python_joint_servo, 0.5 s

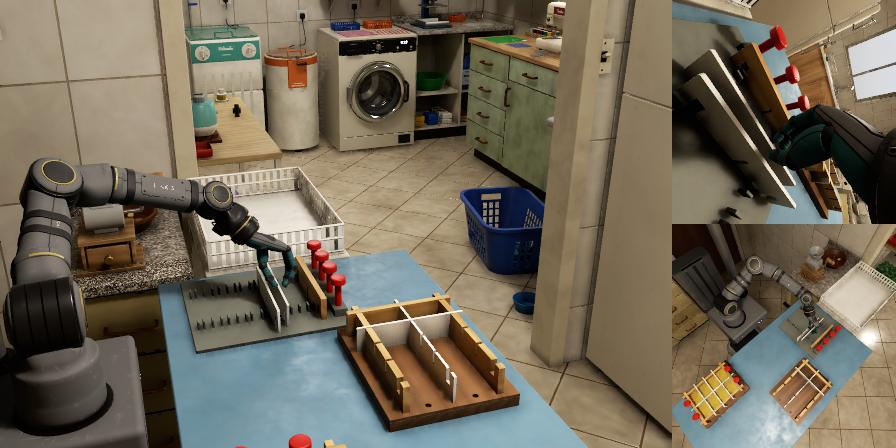R joints -94 61 -68 92 20 39 31, 472 281 67, 4 -34 -94, 100 0 4, 8, tips 13 30 104, 20 52 105, 5 50 105. Torso joints 578. Base. Camera 190 -1015 752, 28 88 -39, 95 -31 -2
arm.servo_j([-1.635, 1.062, -1.182, 1.607, 0.344, 0.689, 0.543])
arm.gripper.move(0.008)
arm.move_thumb(0.013, 0.030, 0.104)
arm.move_index(0.020, 0.052, 0.105)
arm.move_middle(0.005, 0.050, 0.105)
torso.move(0.578)
base.move(0.000, 0.000, 0.000)

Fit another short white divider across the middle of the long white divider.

arm.servo_j([-1.606, 1.125, -1.156, 1.485, 0.351, 0.753, 0.598])
arm.move_thumb(0.013, 0.029, 0.104)
arm.move_index(0.020, 0.053, 0.105)
